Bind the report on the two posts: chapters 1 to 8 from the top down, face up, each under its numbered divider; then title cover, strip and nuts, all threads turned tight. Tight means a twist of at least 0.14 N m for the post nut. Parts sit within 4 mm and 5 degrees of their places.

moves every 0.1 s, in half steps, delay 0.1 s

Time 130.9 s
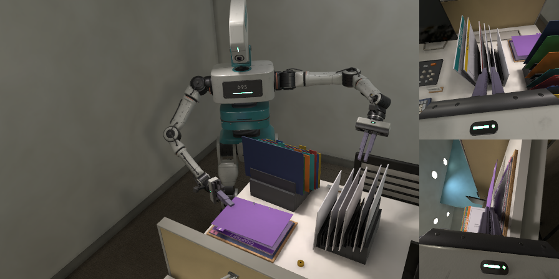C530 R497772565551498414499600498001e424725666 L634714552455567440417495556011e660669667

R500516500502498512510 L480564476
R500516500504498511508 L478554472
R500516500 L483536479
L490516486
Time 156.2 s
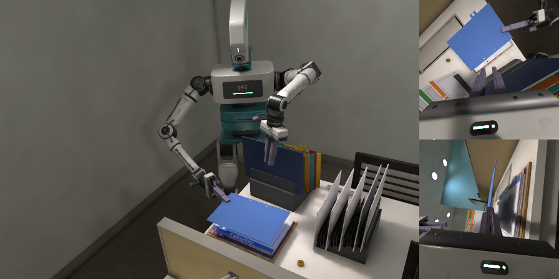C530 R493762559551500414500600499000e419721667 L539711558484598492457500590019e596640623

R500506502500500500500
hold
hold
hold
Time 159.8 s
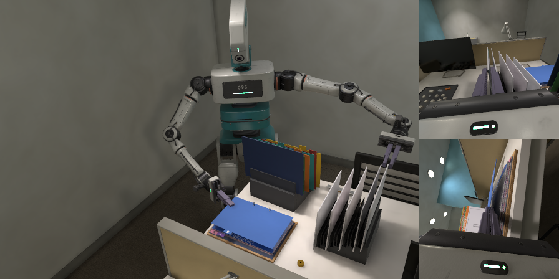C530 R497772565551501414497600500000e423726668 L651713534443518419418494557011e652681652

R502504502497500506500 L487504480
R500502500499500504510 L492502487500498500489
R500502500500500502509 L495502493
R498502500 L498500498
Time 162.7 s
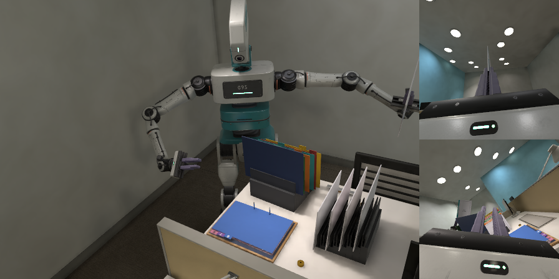C530 R463718584572461442475563427020e398700681 L692659591464432435415494553003e662677678

R470428519467490513500 L419472489497518491500
R470430519467492513500 L395482472500522488500
R468430519468492511500 L391488470500522488500
R468430521468492511500 L394490468500520488500
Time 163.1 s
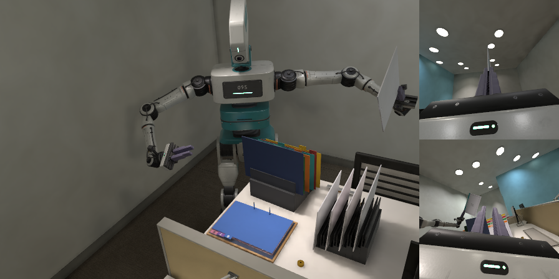C530 R456702589579456458476541412020e396694682 L675654589452434442423500564003e663674684

R468430521467490513500 L394492468502520486500
R470432519469490513500 L392494468502520486500
R477430518470492511500 L392494468500522488500
R491426515470492511500 L394494468500522490500
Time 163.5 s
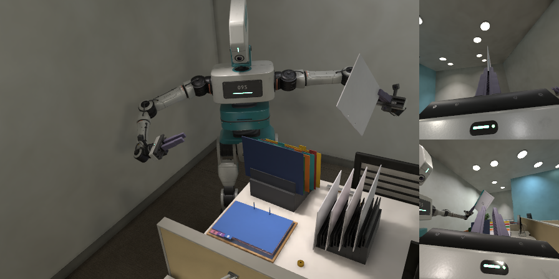C530 R449687593586456474480516403020e395690681 L652652582437442449434507575003e663673683

R507428509474492510500 L396494469502520488500
R513454504485496506500 L395494472502520488500
R512482502 L395492474500520488500
L395492474502520488500
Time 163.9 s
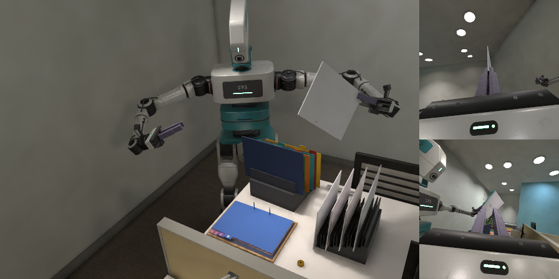C530 R451675595590458485483500401020e395686678 L629651576423450460448511585003e662675677

R500500498 L396490477502520488500e489502456
L396490481502520488500e487498455
Re500496498 L395490483502520488500e485498453
L395490487504520487500e482496452
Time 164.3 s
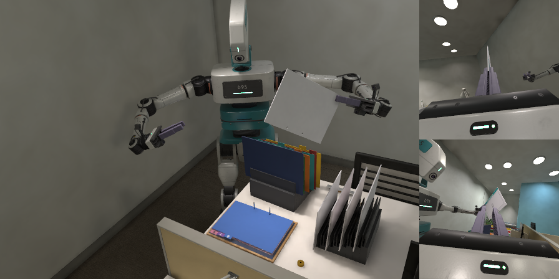C530 R451675595589458484483500401020e395686678 L605649571413460472463514592003e660676667

L396486493504518487500e482492452
L396482501505518485500e484488461
L397480509507518483500e480482464
L398480518507518481500
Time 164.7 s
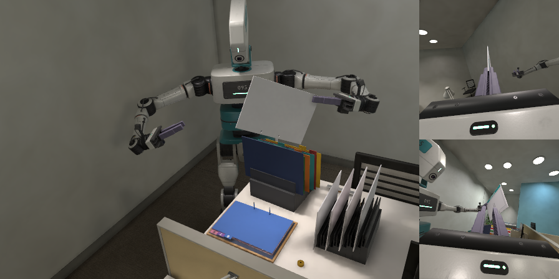C530 R451675595589458484483500401020e395686678 L582646570405474483479514597003e655674657

L399482524507516481500
L399482524507516481500
L399482522507516483500
L399484522507516483500e463464455
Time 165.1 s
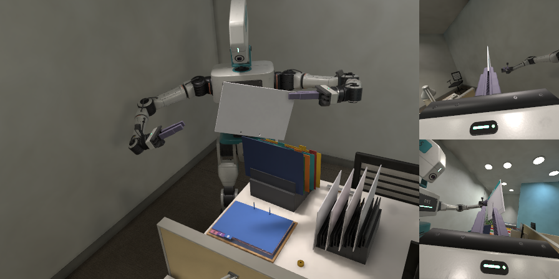C530 R451675595589458484483500401020e395686678 L559643575400491495494511599003e650668649

L399486522507516481500e457456456
L399486522507516481500
L399488520507516483500
L406488517507516483500
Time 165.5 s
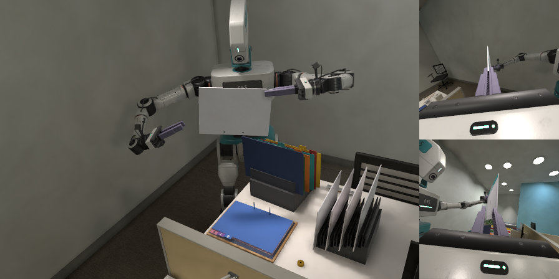C530 R451675595589458484483500401020e395686678 L537640580401508508508505600003e640659639

L416490517505514483500
L443492511
L475494504502502500500
L496496501
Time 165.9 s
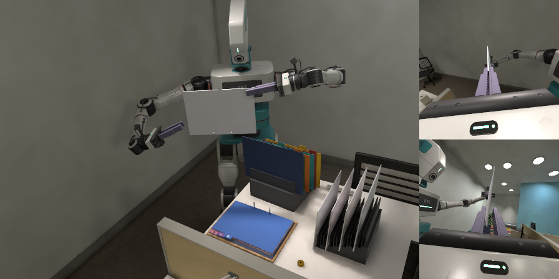C530 R450675595589458484483500401020e395686678 L521638583403518516517501599003e627652630

L500498500500500502500
hold
hold
L502500500502500502500
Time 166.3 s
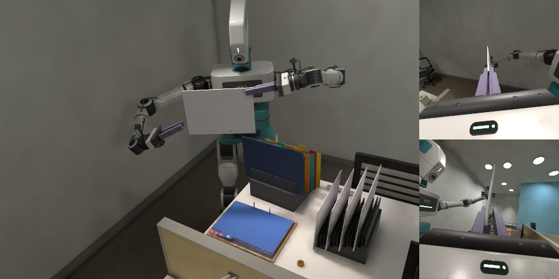C530 R451675595589458484483500401020e395686678 L521638583403518517517500599003e627652630

hold
L500498500
hold
hold
hold
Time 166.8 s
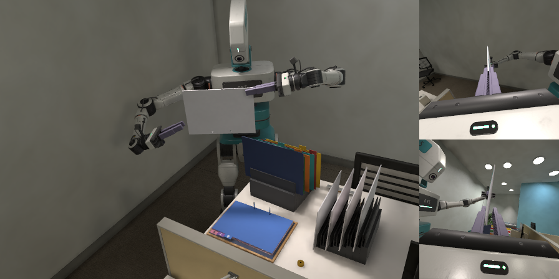C530 R451675595589458484483500401020e395686678 L521638583403518517517500599003e627652630

R527490496
R550478492
R554474491
R546478493
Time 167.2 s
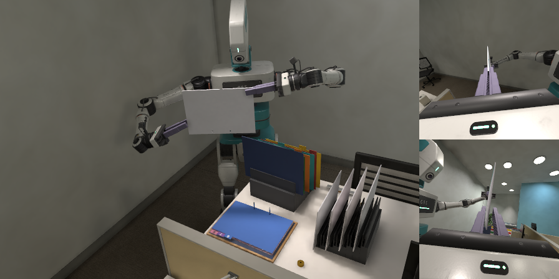C530 R458672594589458485483500401020e395685678 L521638583403518517517500599003e627652630

R531486495
R517492497500500500480
R506496499
R502498500
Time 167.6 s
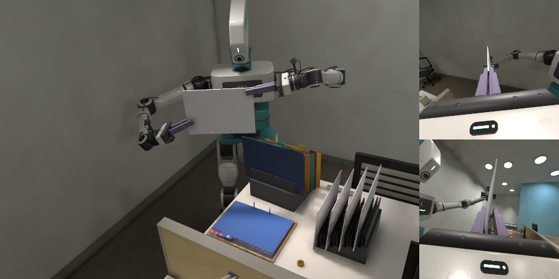C530 R464669593589458485483500401020e395685677 L521638583403518517517500599003e627652630

hold
R500500500
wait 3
L500500500500500502517
L500498500
R500498500 L500496500
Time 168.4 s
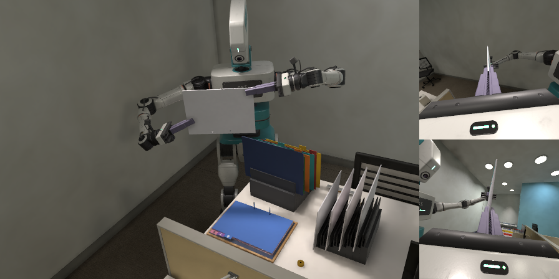C530 R464669593589458485483500401003e395685677 L521638583403518517517500599003e627652630

hold
R500498500
R500496500498500498500
hold
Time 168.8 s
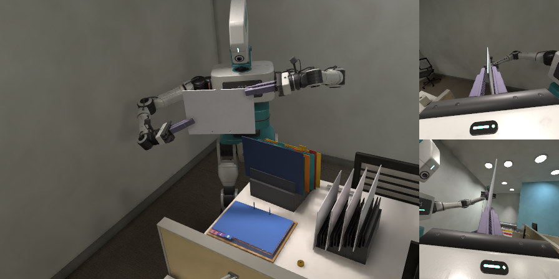C530 R464669593590459484483500401003e395685677 L521638583403517517517500599020e627652630

L502500498
L512498498
L548492494e516494513
R500502498503500496500 L579492489498500498500
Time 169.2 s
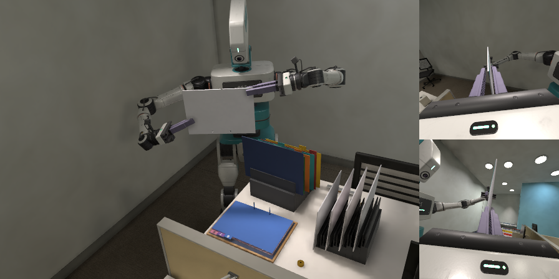C530 R464669593589458485483500401003e395685677 L523637583403517517517500599020e627652630

R509522483513504492500 L574512494496500485500
R516544466525508486500 L550540502494502473500
R517554458529508483500e508518491 L529552507493502466500
R519554459531508483500 L521556510494502464500
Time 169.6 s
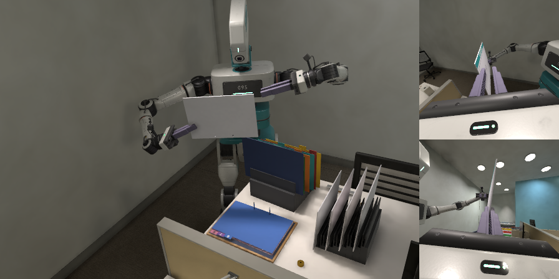C530 R466675588586454475480514403003e396687676 L537642582406530516518501598020e631650634

R521554461531508485500 L518556511494504464500
R519558461531508485500 L519556509492504464500
R519560461529508485500 L521556508492502464500
R520560463529508485500 L523556508494502464500e493474507
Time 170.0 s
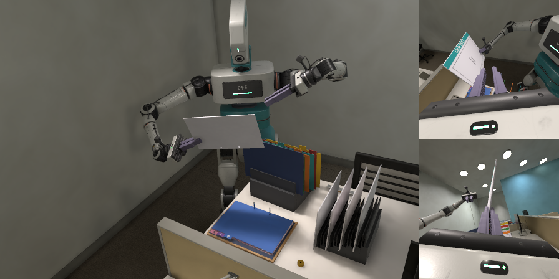C530 R470688579578453459477539411003e398692674 L542654584418555516520502598020e630646635

R520562465531508485500 L523554508494504464500
R520564467531508485500 L521550506492504464500
R520566467531506485500 L522550504492502464500
R519568469531506485500 L522552504494502464500
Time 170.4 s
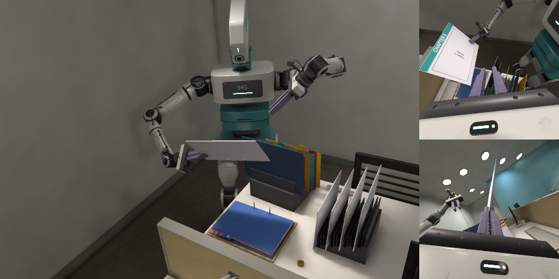C530 R475702571569456443477562425003e401699672 L547666585436576514522501597020e628641636

R521570473531508485500 L522550504493502466500
R522570475533506485500 L522550504491502466500
R524570478533504485500 L522548504492504464500
R524570480531506487500e520524489 L520544503493504466500e480478501
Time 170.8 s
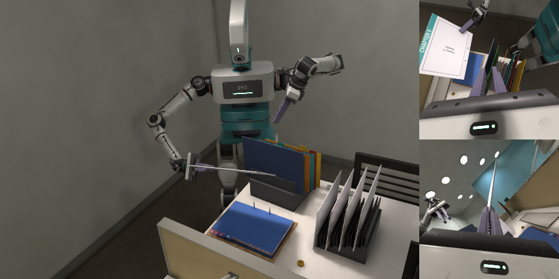C530 R479718564562466429481581444003e405706671 L552677586458590510524501597020e625638636

R523572482531506487500 L514528502495502479500
R525570486531504487500 L506508501499500494500
R526570490531504485500
R526570490533504485500
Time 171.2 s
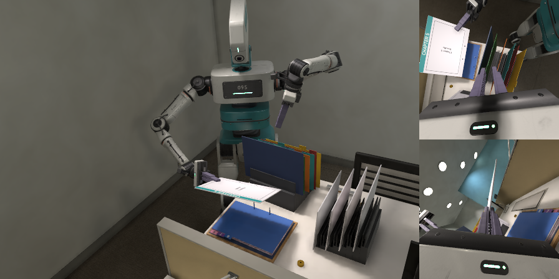C530 R485734561556479420488594467003e409712669 L554682586470595508525500597020e623635636

R528574490533504487500
R530578493531504487500
R530588493526504488500e537530486
R528590492522504489500e542528481
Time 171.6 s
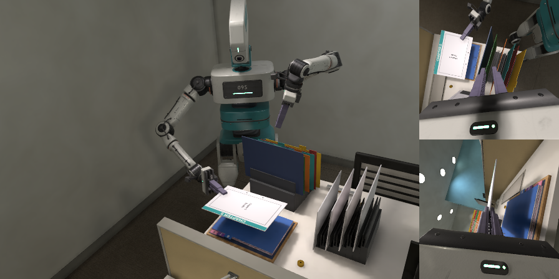C530 R491752558551495414497600492003e415718669 L554682586470595508525500597020e622635636

R519562495513502494500
R506532499
R500510500
R500502500
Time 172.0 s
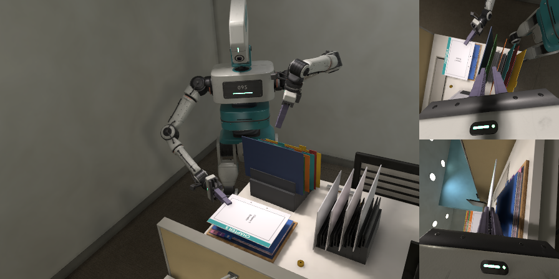C530 R494764558550501414500600501003e421723666 L554682586470595508525500597020e622635636

R498500500
hold
hold
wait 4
R502496502
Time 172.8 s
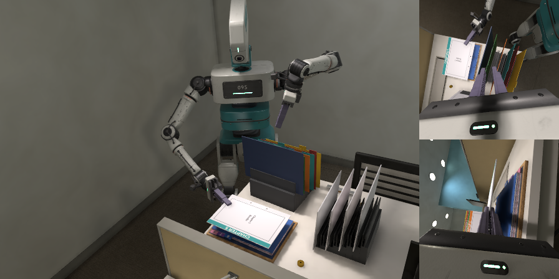C530 R494764558550501414499600500003e421723666 L554682586470595508525500597020e623635636

hold
R500498500
hold
R502498502 L504504503500502500491
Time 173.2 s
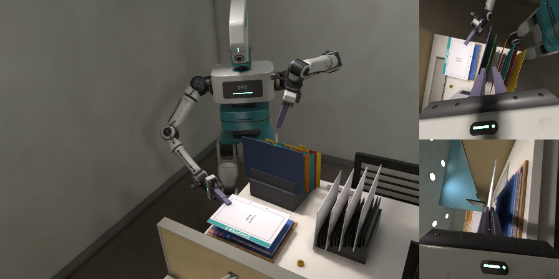C530 R494764558550501414499600501003e421723666 L554682586470595508525500597020e623635636

R508500513 L520524511502512502500
R514504523 L539544523505524505500
R518506523 L546554526507530505500
R515506519 L546556528507530505500
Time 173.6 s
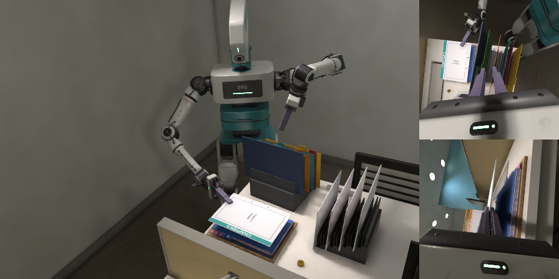C530 R496765561550501413499600501003e421724667 L560689589469594514537498593011e627638636

R510506514 L546550526505530505500
R505504509 L549544524506530503500
R501506504 L540552527506526503500e521524508
R500510502 L526562529506520503500
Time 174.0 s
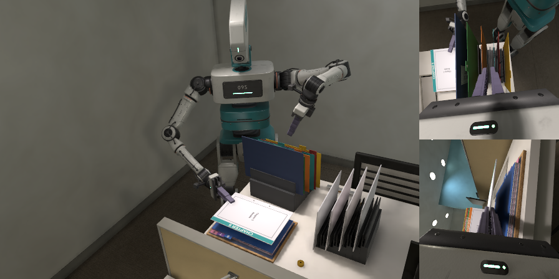C530 R498766563550501414499600500003e422726669 L570700595470592525557496582011e634647638

R500510500 L511544520
R502512500 L501520508500504500500
R500514500 L498506502
R500514500
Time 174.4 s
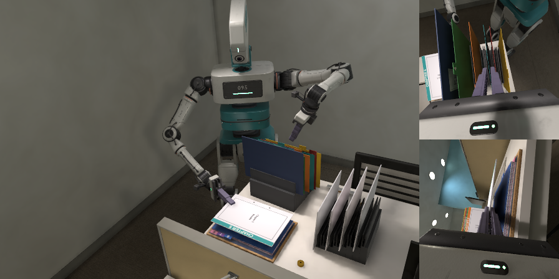C530 R498769563550501414499600500003e423727669 L572708598471591529563496578011e637651639

R500508500
hold
hold
R500508500499500506500
R500512500499500508500 L500504500
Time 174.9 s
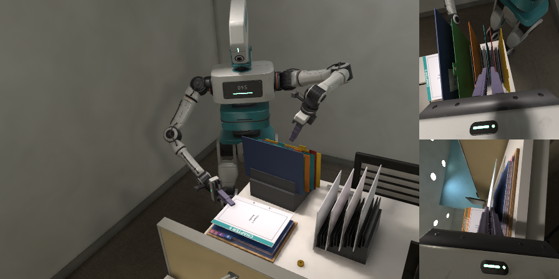C530 R498770563550500414501600500003e424727668 L572708598471591529563496578011e637651639

R500516498498498510500 L497526504
R500518498498498512500 L497552508
R500518500500500512500 L495564507
R500518500502500512510 L493562507
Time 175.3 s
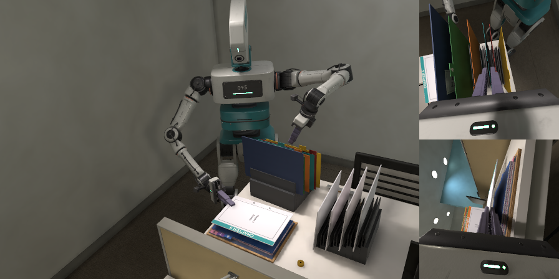C530 R498771563551498414499600497003e425727667 L571714599471591529563496578011e638653639

R500518500502500512506 L492552509
R500520500 L492538509e500506498
L493524505
L495512505500500500489
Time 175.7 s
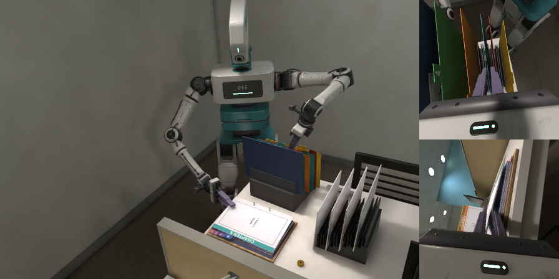C530 R498774563551501414495600498013e425728668 L570725601471591529563495578011e639657638

hold
L500504500
R496500499
R492500501
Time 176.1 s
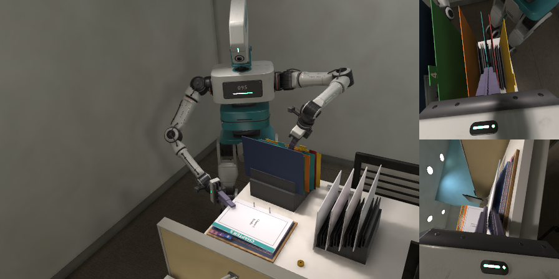C530 R498773563551502414493600498009e425727668 L569727602471591529563496578001e639657638

R486498502
R475498506
R445498523e463478516
R425496538e447470528
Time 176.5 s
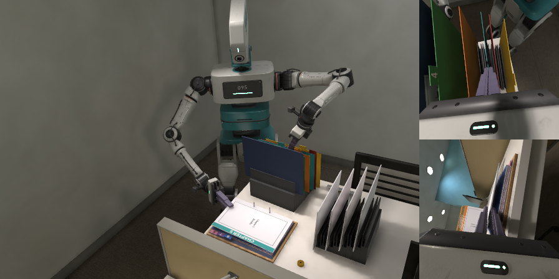C530 R495773564551502414493600498009e423726668 L569727602471591529563496578000e639657638

R447496528
R484500510
hold
hold
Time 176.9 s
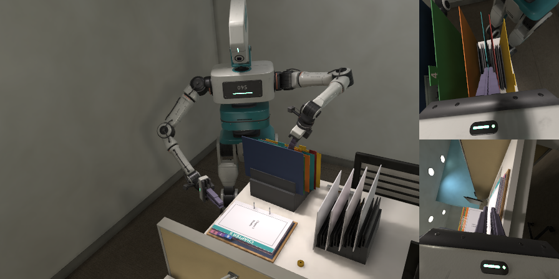C530 R484773569551502414493600498009e415722672 L569727602471591529563496578000e639657638

R500500500
hold
R500502500
hold
R500502500
hold
